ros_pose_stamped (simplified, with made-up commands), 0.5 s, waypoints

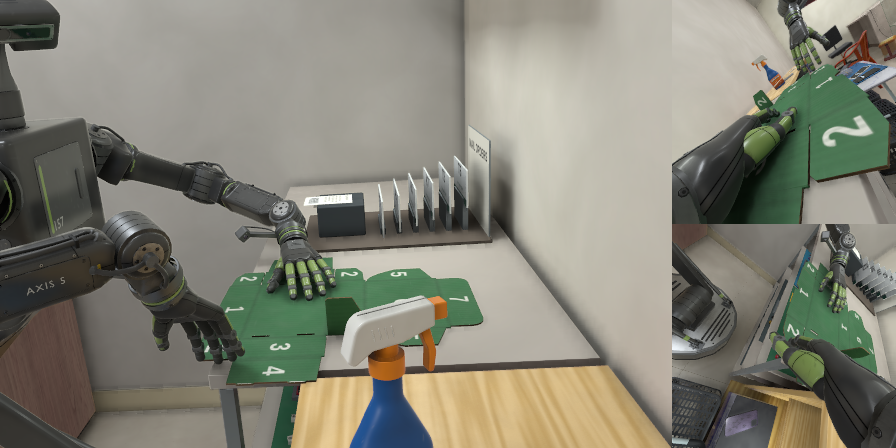R 356 -286 847, 4 -20 -98, 20 96 -19, 20, tips 69 88 87, 31 119 116, 6 127 123, -20 120 117, -43 100 104. L 472 74 780, 10 -45 -89, -23 86 -46, 32, tips 68 -89 85, 33 -132 108, 6 -141 114, -21 -133 109, -47 -112 94. Base. Camera 606 -1010 1272, -4 96 -29, 100 3 -7
right_pose: {position: {x: 0.3558, y: -0.2862, z: 0.8473}, orientation: {x: 0.098, y: 0.990, z: -0.099, w: 0.030}}
right_gripper: {position: 0.0204}
right_thumb: {thumb_x: 0.0687, thumb_y: 0.0875, thumb_z: 0.0867}
right_index: {index_x: 0.0306, index_y: 0.1192, index_z: 0.1158}
right_middle: {middle_x: 0.0060, middle_y: 0.1267, middle_z: 0.1230}
right_ring: {ring_x: -0.0199, ring_y: 0.1201, ring_z: 0.1175}
right_little: {little_x: -0.0431, little_y: 0.0996, little_z: 0.1040}
left_pose: {position: {x: 0.4718, y: 0.0744, z: 0.7802}, orientation: {x: -0.124, y: 0.963, z: -0.239, w: 0.021}}
left_gripper: {position: 0.0320}
left_thumb: {thumb_x: 0.0676, thumb_y: -0.0893, thumb_z: 0.0851}
left_index: {index_x: 0.0327, index_y: -0.1316, index_z: 0.1078}
left_middle: {middle_x: 0.0057, middle_y: -0.1410, middle_z: 0.1138}
left_ring: {ring_x: -0.0209, ring_y: -0.1328, ring_z: 0.1089}
left_little: {little_x: -0.0467, little_y: -0.1118, little_z: 0.0943}
base: {forward: 0.0000, left: 0.0000, turn_left: 0.000}

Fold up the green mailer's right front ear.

right_pose: {position: {x: 0.3591, y: -0.2871, z: 0.8442}, orientation: {x: 0.098, y: 0.990, z: -0.097, w: 0.028}}
right_gripper: {position: 0.0206}
right_thumb: {thumb_x: 0.0682, thumb_y: 0.0881, thumb_z: 0.0864}
right_index: {index_x: 0.0308, index_y: 0.1197, index_z: 0.1155}
right_middle: {middle_x: 0.0060, middle_y: 0.1268, middle_z: 0.1229}
right_ring: {ring_x: -0.0200, ring_y: 0.1202, ring_z: 0.1174}
right_little: {little_x: -0.0440, little_y: 0.1026, little_z: 0.1010}
left_pose: {position: {x: 0.4718, y: 0.0768, z: 0.7619}, orientation: {x: -0.125, y: 0.970, z: -0.206, w: 0.026}}
left_gripper: {position: 0.0358}
left_thumb: {thumb_x: 0.0639, thumb_y: -0.0817, thumb_z: 0.0952}
left_index: {index_x: 0.0318, index_y: -0.1312, index_z: 0.1087}
left_middle: {middle_x: 0.0057, middle_y: -0.1335, middle_z: 0.1187}
left_ring: {ring_x: -0.0195, ring_y: -0.1291, ring_z: 0.1118}
left_little: {little_x: -0.0465, little_y: -0.1116, little_z: 0.0943}
base: {forward: 0.0000, left: -0.0004, turn_left: 0.000}
